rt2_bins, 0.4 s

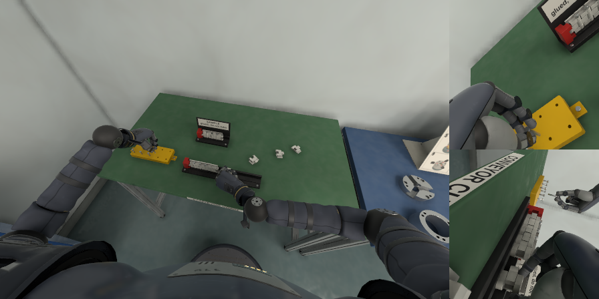R 451 33 50, 89 -2 -46, 4 100 3, 13, tips 15 25 125, 15 62 126, 7 44 66, -10 42 59, -21 41 53. L 502 363 91, 2 4 -100, -99 12 -2, 0, tips 16 -41 125, 24 -57 125, 6 -52 125, -10 -41 60, -22 -40 55. Base. Head 7 54. Camera 123 9 651, 59 7 -81, 12 -99 0

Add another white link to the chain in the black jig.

0 127 127 128 126 139 146 190 129 121 128 128 139 128 128 128 130 128 128 130 128 128 129 128 128 128 128 128 128 255 128 128 128 128 128 128 128 128 128 128 128 128 128 128 128 128 128 128 128 128
